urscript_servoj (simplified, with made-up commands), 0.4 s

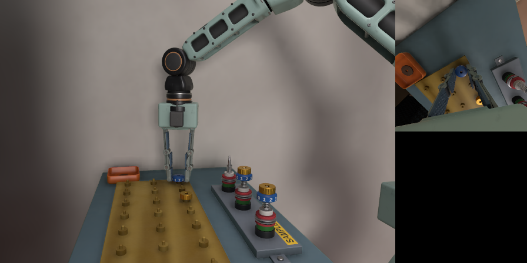R joints 48 40 13 84 -10 57 -108, 468 -362 890, 0 0 -100, -97 26 0, 32. Torso joints 304. Base. Camera 568 377 1125, -19 -97 -17, -98 20 1
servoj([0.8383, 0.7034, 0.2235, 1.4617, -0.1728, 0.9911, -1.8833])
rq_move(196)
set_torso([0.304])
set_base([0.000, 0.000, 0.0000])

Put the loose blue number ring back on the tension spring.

servoj([0.8451, 0.6532, 0.2320, 1.4513, -0.1620, 1.0505, -1.8907])
rq_move(204)
set_base([0.000, 0.000, 0.0001])
